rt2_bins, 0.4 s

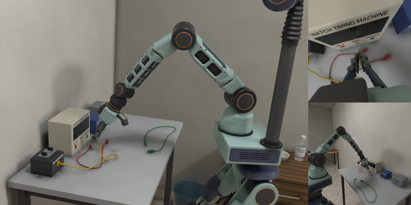R 646 -84 63, 46 -12 -88, -25 -97 0, 8. Base. Camera 451 1368 727, -4 -95 -31, -100 3 6

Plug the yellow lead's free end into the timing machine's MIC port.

0 134 126 124 128 128 128 255 128 128 128
